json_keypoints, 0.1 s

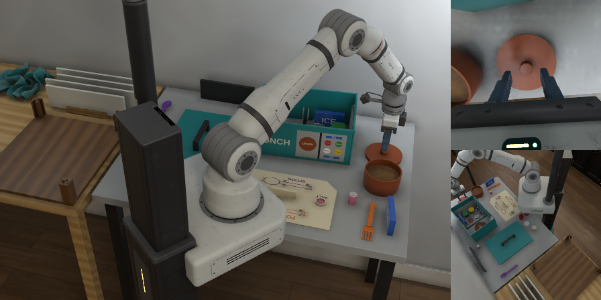R 686 52 60, 0 0 -100, 77 64 0, 46. Base. Camera -532 -896 1177, 43 66 -62, 84 -55 -1
{"arm": {"points": [686.1, 51.7, 180.0, 660.5, 31.1, 60.0, 710.9, 73.1, 60.0]}, "base": [0.0, 0.0, 0.000]}

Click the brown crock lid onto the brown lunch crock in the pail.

{"arm": {"points": [687.1, 50.6, 151.3, 665.9, 33.8, 31.3, 707.3, 68.2, 31.2]}, "base": [0.1, 0.0, 0.000]}
